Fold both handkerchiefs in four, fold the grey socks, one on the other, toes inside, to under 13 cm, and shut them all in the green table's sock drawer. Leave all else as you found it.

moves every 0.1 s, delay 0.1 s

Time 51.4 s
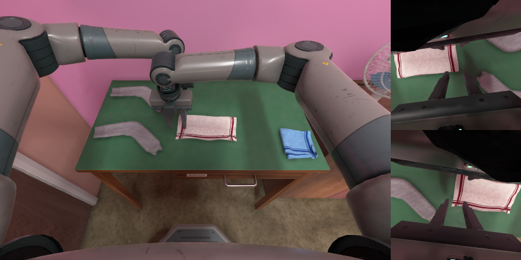C555 R484640351505600505600496495043e565565339 L485640373504600494400504505043e410552337 E500554

hold
hold
hold
R502499499
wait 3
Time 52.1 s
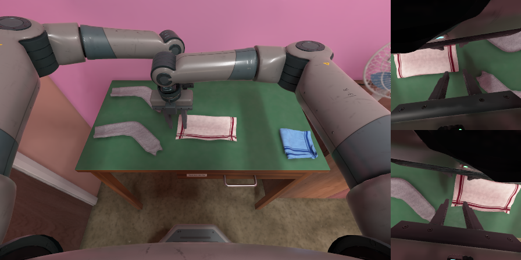C555 R484640351504600505600496495043e566565339 L485640373504600494400504505043e410552337 E500554

R501503498 L501503498
R501508497 L501508497500499500500
R502517496500499500500 L501517495
R502523496 L502523495
R502524497 L502524496501499500500
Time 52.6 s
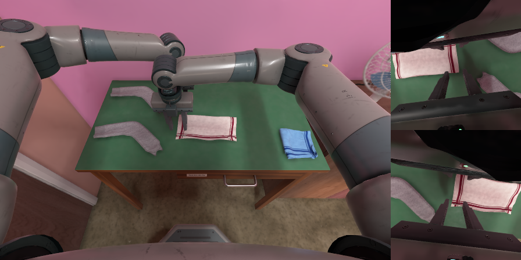C555 R485643350504600505600496495043e566567338 L485643372504600494400504504043e411553337 E500554

R502521497 L502521497
R501515499 L500516498
R501512499 L501511499500500500500
R502506499 L502506499
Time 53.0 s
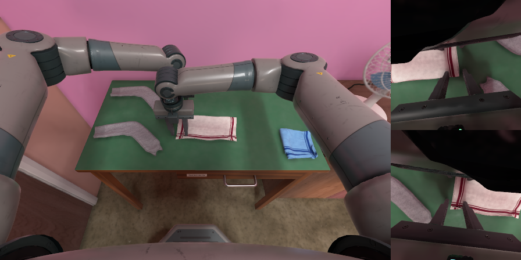C555 R485651349505600505600496496043e566572337 L486651371504600495400504503043e411558337 E500554

R505504499501499500491 L505504499500500500491
R507504499 L507504499
R509503499500500499490 L510503499500500499491
R510503499 L512503499
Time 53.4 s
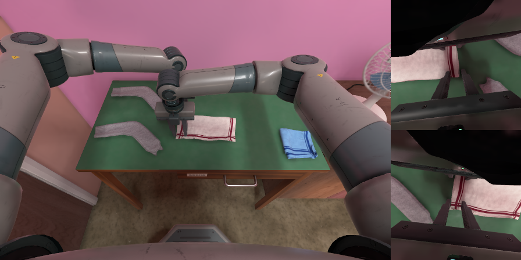C555 R486652350504600506600497497034e567573338 L486652372503600495400503503035e413559338 E500554

R509503499499500499491 L512503498499501498490
R509503499 L512503498
R508503499500500500493 L508503498499501499493
R508503499 L509503498500500499500
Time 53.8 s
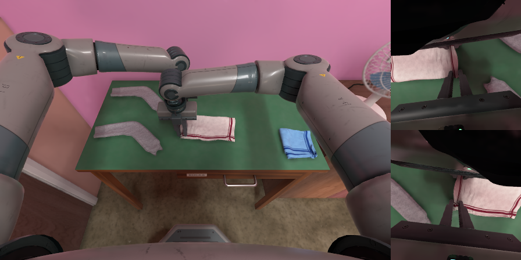C555 R488652350505600505600496496016e568573338 L488652372503600495400503503017e414560338 E500554

R508503499500500500495e505498500 L507503498500500500495
R506503500500500500495e504498500 L505502498500500500495
R504502500
R503501499 L501501499
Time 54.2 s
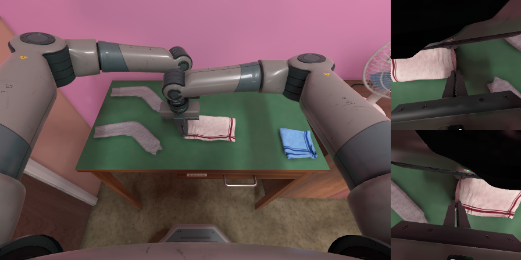C555 R490652350504600505600496496006e571572338 L491652372504600495400504503003e416560338 E500554

R503500499 L502499499
R503496499 L502495499500500500490e503496501
R504490499 L504489499e505492502
R506480498500500501500 L506479499500500501500
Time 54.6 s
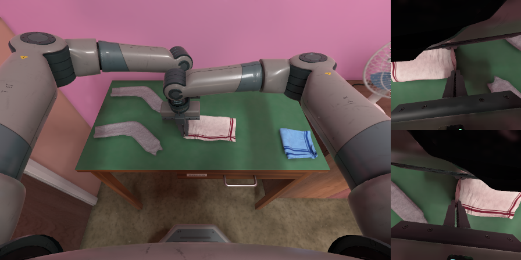C555 R490651349504600505600496496005e571572337 L491652371504600494400504503003e416559338 E500554

R510472498501500502490 L510471498500501502500
R515466498501501503500 L516464498500501503500
R521465498501501504500 L522463497501502505500
R529467498500502506500 L531466497501502507500
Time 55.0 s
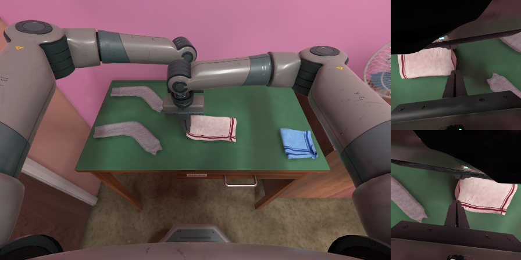C555 R494643349502600506600498496003e576567337 L494643371502600495400502504003e419553339 E500554

R536471498500502508500 L537470498501502508500e550481506
R540479498500502508500 L542477498501502508500e559483505
R539485497500502508500 L540484497501503508500
R530491498500502506500 L532490497501502507500
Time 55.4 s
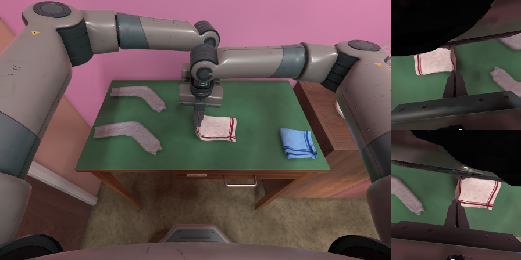C555 R505633349494600507600507494003e593563334 L506632371494600495400494506003e434546341 E500554

R520495498500501504500 L520494498501502505500
R509497499 L509497499
hold
L499499499
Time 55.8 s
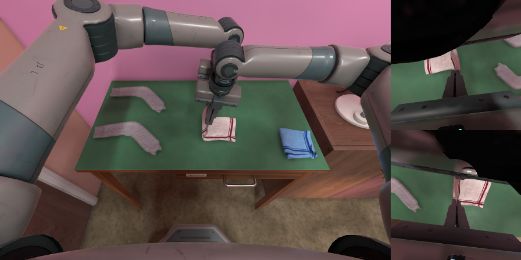C555 R513631348488599507599513492003e604563329 L515630370486599497401487509003e447544341 E500554

hold
hold
R504500498500501502500 L505500498500500501500
R510501498501501503500 L511501498500501503500
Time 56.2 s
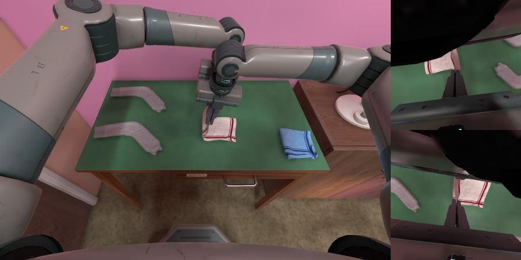C555 R514630348488599507599512492003e605563329 L515630370487599497401487509003e447544340 E500554

R522504497501502505500 L523505497500502505500
R532508496501503507500e543507475 L534508496501503507500
R538513496500504508500 L541514495501504508500
R539518496500504509500 L542519495501504509500
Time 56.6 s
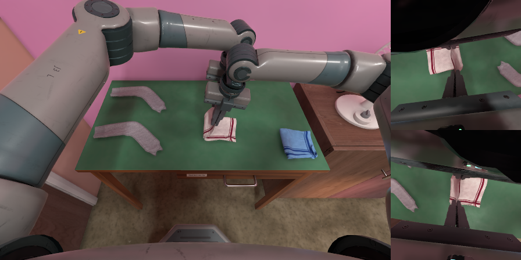C555 R520632348483598508598518490003e614565324 L522631369482598497402482511003e458546339 E500554

R533523496500503508500 L535524496501504508500
R526526496501502506500 L527527497502503506500
R517526497501501504500 L518527498502502504500
R511524498500501502500 L512526498e528519486
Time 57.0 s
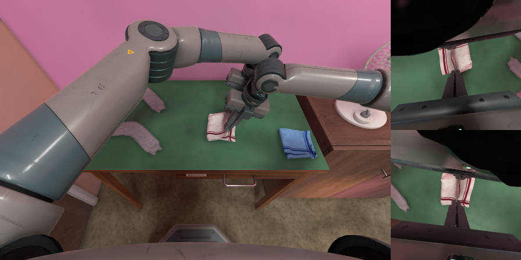C555 R532640347474596509595527487003e629570312 L535639368472596498405473515003e478554334 E500554

R507520499500501501500 L507521498501501501500
R505515499 L504515499501501501500
R505509498 L504509498
R505503498500500500511 L506504498500500500512
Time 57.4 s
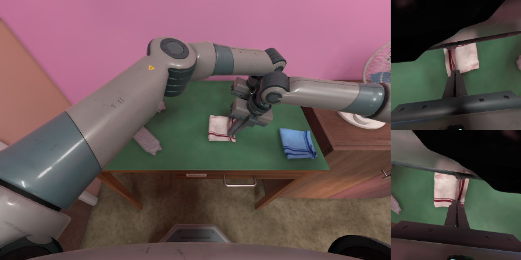C555 R536648346472596510595529486003e632574308 L539648368470595500406470516003e486560330 E500554

R506500498500500498500 L507500497499500498500
R508498498500500496510 L508498497499500496509
R510497498499500494500 L510497497499500493500
R513496497499501492500 L512496497499500492500
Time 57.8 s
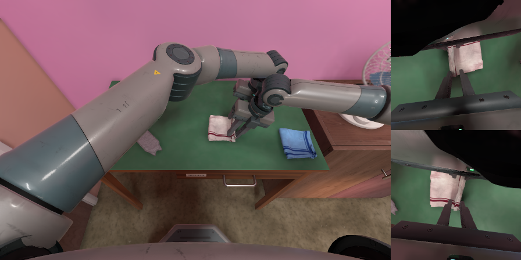C555 R538649346474596510595527486024e633574307 L542649368471596499405472516024e488561329 E500554

R515494496499501491500 L514494497499500491500
R515491496499500491500 L515491496499500491500
R512486497498500492500 L512485497499500491500
R508482498499500492500 L508481497499500492500
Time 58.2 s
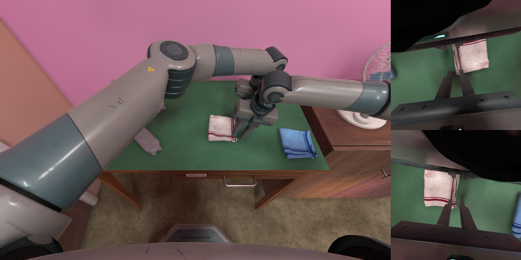C555 R543647345483598508597518485024e633572308 L547648367481598497403482516024e486560330 E500554

R505477498499500491500 L505477498499499491500
R504476498499500490500e486480516 L504476497498499490500
R503479499498500490500 L502479499498499491500
R501485499498500492500 L500484499499500492500
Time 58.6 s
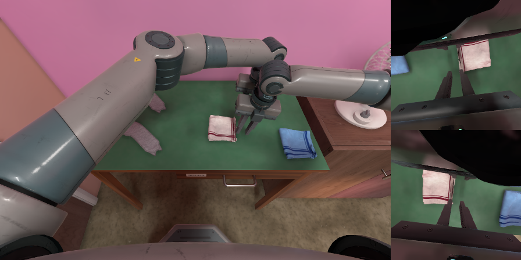C555 R546640345493600507598508485024e630566312 L550641366492600496402493516024e479557333 E500554

R500492499499500495500
hold
hold
hold
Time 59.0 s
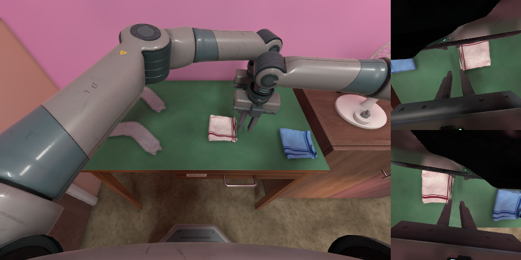C555 R547637344501600505599500484024e627563315 L550637366499600495401500516024e474555335 E500554

hold
hold
hold
R498499499 L498499499
R497499499 L497499499e503499500
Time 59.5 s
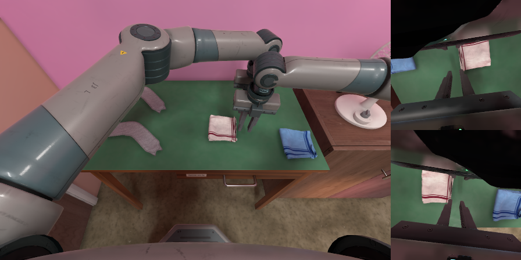C555 R547637344501600505599500484024e627562315 L550637366499600495401500516024e474555335 E500554

hold
L498499499
hold
hold
L493499501
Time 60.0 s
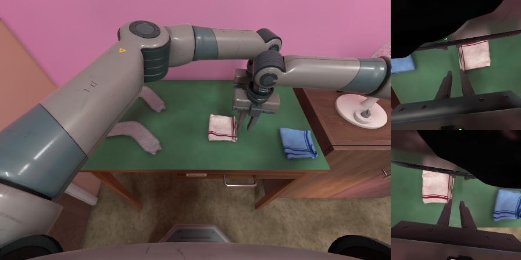C555 R546636344501600505599500484024e626562316 L550636366499600495401500516024e474553335 E500554

L486499503
L472499507
R499500500 L460499510
L447500514e454497510
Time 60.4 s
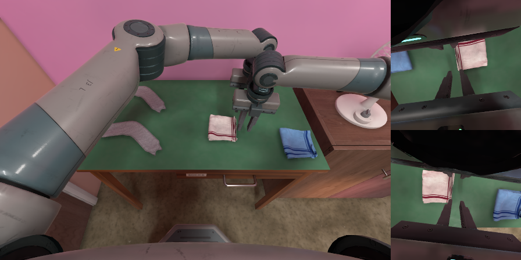C555 R546636344501600505599500484024e626562316 L546636368499600495401500516024e469553337 E500554

R499500499 L440500516e449497509
R498500499500501500500 L436500517499498500500e448497507
R495501500 L436500517499495500500e450498505
R486500505500504500500 L436500517500485501500
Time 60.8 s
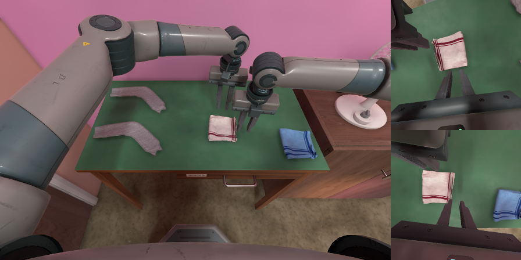C555 R546637345501600505599500484024e626563316 L526637373499600495401500515024e451553340 E500554

R477500509500506500504 L437500517501475501503
R468499513500508501500 L440499516501465501500
R463499515500509501500 L443499515501459501500
R461499516500509501500 L446499514500456502500e463497496
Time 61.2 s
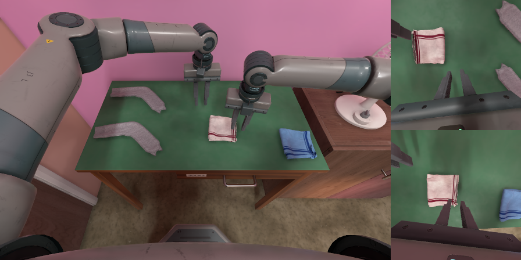C555 R540638348501600505598500478028e620564320 L504638380500600495401499489027e432552341 E500554

R461499516500510501504 L447499514500455502504e466495494
R461499516500510501500 L448498515500455502500e469495494
R461499516500510501500 L448498514501455501500e467498493
R460498516501510501500 L448498514501455501500e468499492
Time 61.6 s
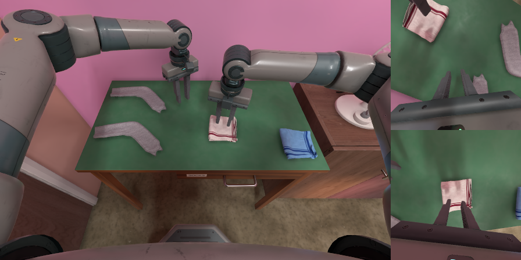C555 R526637354500600504594501466032e608565327 L486637386500600496421498439031e419549339 E500554

R460499516501510501504 L447499514500455501503e471499492
R461499516501509501500 L447499514500455501500
R461499516500509502500 L448499514500455501500
R461499516500510502500 L448499514500455501500
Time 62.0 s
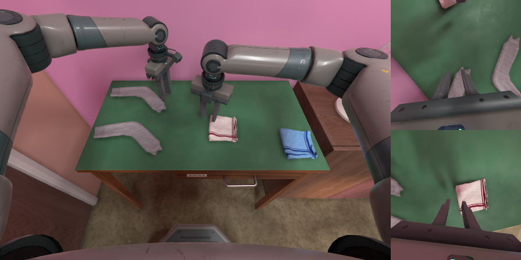C555 R513638360500600504589502455036e594566333 L467638391502600497466497406034e407548336 E500554

R461499516500510501504 L448499515500455501503
R462499517500510501500e459500509 L448499514500455501500e480501493
R462500516500510501500 L448500514500455501500e483501492
R462500516501510501500 L449500514500455500500e485500493
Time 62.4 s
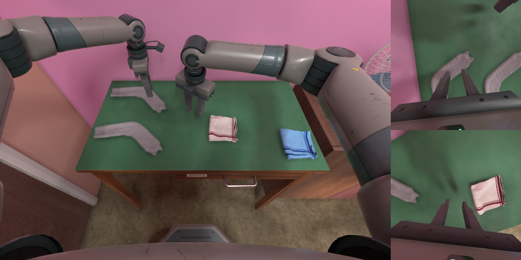C555 R499638366499600503583503445040e580567337 L449638397502600498521497402037e398549332 E500554

R462501516501510501504 L449500514500455500503
R462501517501510501500 L449501514500455500500
R462503516500510502500 L449503514499456501500
R462503516500509502500 L449503514499456500500
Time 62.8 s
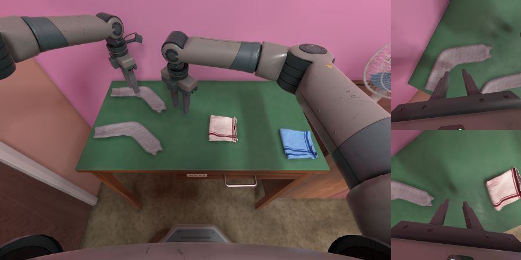C555 R485638373499600503575503434044e565567338 L430638402504600499570497428040e391549329 E500554

R463503516500509501503 L450503514499456500504e499508499
R464502516501509501500 L451502513500457500500
R466502514501509501500 L454501512500460501500
R474501511501507501500 L464500509500468500500
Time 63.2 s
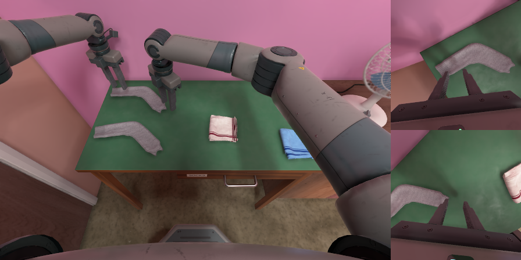C555 R472639379498600503567503426047e549568338 L412640408505600499597495475044e389551327 E500554

R483501507501505501500 L476500506500478500500
R492500504 L488500503500489500500
hold
L501499499500499501500
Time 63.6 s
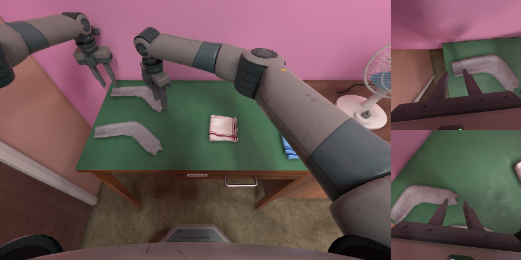C555 R464640382498600503562504421047e540568336 L402640411505600500600495506044e390553328 E500554

hold
L501498498
hold
hold
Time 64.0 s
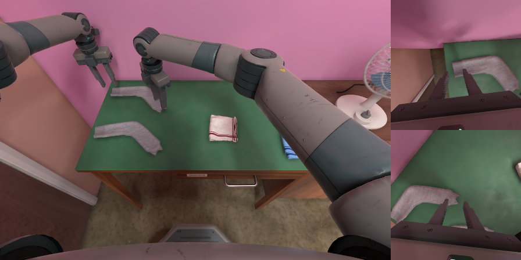C555 R464640382497600504562505421047e539568336 L402640411504600500600496507044e390553328 E500554

hold
R502498498 L502498498
R503498498 L504497497
hold
hold
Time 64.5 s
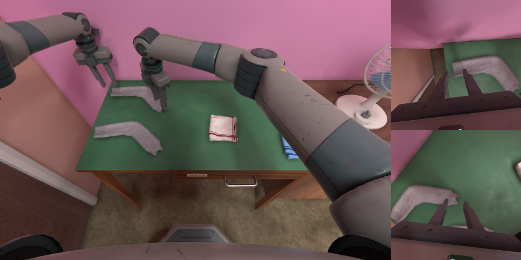C555 R464640382497600504562505422047e540568336 L402640411504600500600496507044e389553328 E500554

hold
hold
R501503499 L501503499
R501508500 L502508499
R500517501500501500500e490507497 L503517499
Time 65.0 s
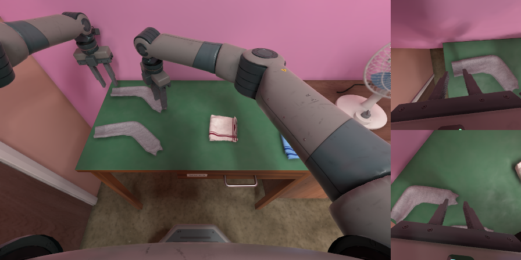C555 R464640382497600504562505422047e540568336 L402640411504600500600496507044e389553328 E500554

R499523501 L504522499
R499524500 L503523499
R500521500500501500500 L503520499
R501515499 L502515498
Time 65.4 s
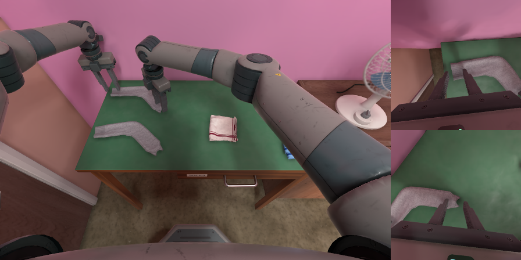C555 R464648383497600503561504421047e538572335 L403648411504600500600496507044e391558328 E500554

R501510499 L502510498
R500506500 L503505498
R498503502500500500491 L505502499500500500491
R497503504 L507502499
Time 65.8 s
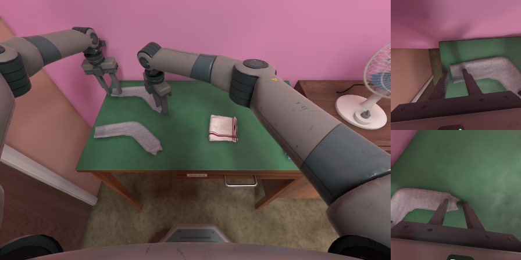C555 R464652384498600503561504421047e536574335 L403652412504600500600496507044e392561329 E500554

R495503506501500501483 L508502499500500500488
R496503506 L508502499e507502504
R497503505500500500490 L507502499500501500490e508501504
R497503505 L508502499
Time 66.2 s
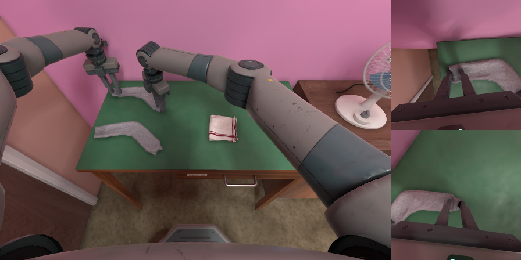C555 R462652386497600504561505421029e533574334 L405652412504600501600496507026e393561330 E500554

R497503504500500500491 L507503499500500500493
R497503505 L509503499
R498503504500500500495 L508503499500500500495
R498502503 L507502499
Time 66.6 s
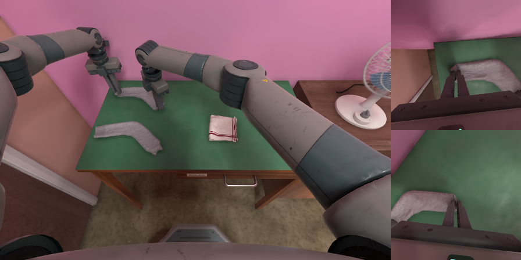C555 R461652388497600504561505421008e530574333 L407652412504600501600495507008e394560330 E500554

R500501501 L504501499
L502500498
R501499499 L502499498
R501495499500500500490 L502494498
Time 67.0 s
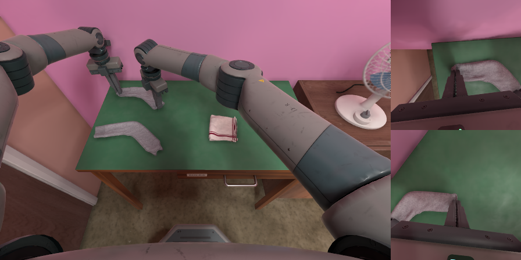C555 R460652388497600503561504421002e528573333 L408652412505600501600495507003e394560330 E500554

R502488498 L502488497
R502476496 L502476494
R503466490 L502466489500499500500
R505461480500498500500e520481509 L503460477500498500500e475472487
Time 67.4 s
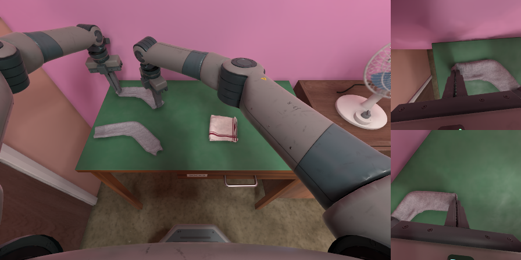C555 R460649388497600503561504421002e529572333 L409649411505600501600495507003e392557329 E500554

R508463468500497500500 L504463464500497500500e467469481
R511469458500496500500 L506469451499497500500
R512475451499496501500 L507474444499496499500
R512478449499495501500 L508477441499496499500
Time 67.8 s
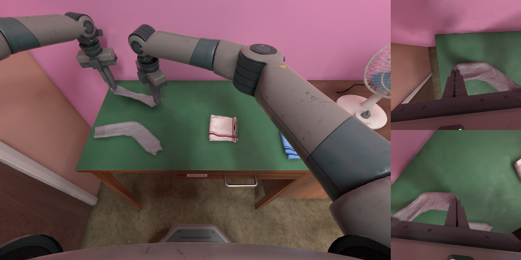C555 R462636379497600505563505422002e540565337 L410636401504600502599496510003e380546322 E500554

R512479449499495500500 L507479441499496499500e465485468
R511481453499495500500 L507481445499496499500e472486472
R510484458499496500500 L506484452e477489475
R507488469499497500500 L505488465499497499500e484492481
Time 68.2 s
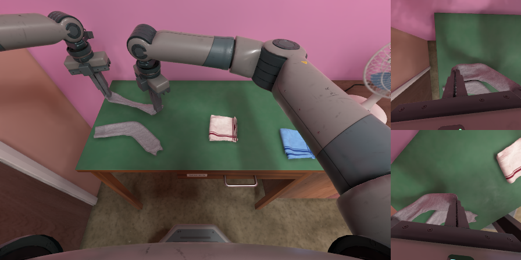C555 R466629362496600505567506426002e551564339 L412629381505600502599495514003e366539309 E500554

R505492479 L503492476e491496489
R503496489 L502496488e497501497
Le500500500
L501499498
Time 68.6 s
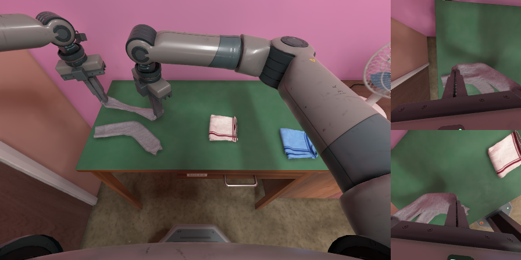C555 R467625353496600504569506428002e554563339 L413625372506600501598494517003e360537304 E500554

hold
hold
hold
hold
R500502496 L500501496
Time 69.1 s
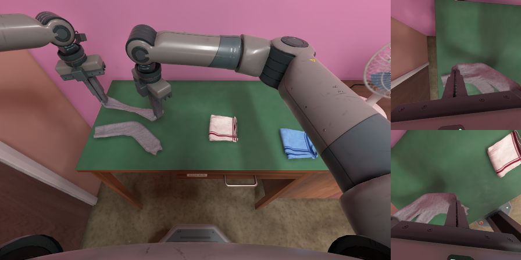C555 R467625353496600504569506428002e554563339 L413625371506600501598494517003e360536303 E500554

R498505491 L499505491
R496512484 L496512484
R493518477e494511498 L493518477
R492524473e492515497 L492524473
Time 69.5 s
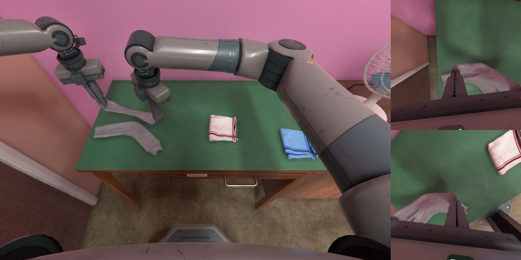C555 R466628350496600504569506428002e554564339 L412628368506600501598494517003e359537302 E500554

R491526471e491518496 L491526471
R492528473500499500500e491519496 L492527473
R493527476 L493527476
R495526479 L495526480
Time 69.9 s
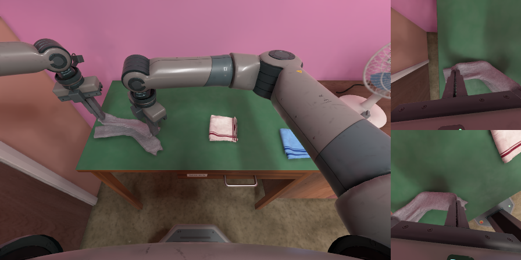C555 R463638340496600504569506428002e551570338 L409638359506600501598494517003e354542296 E500554

R496524482 L496524483
R497520487 L497519487
R498514491 L497513490
R502507493 L496507494
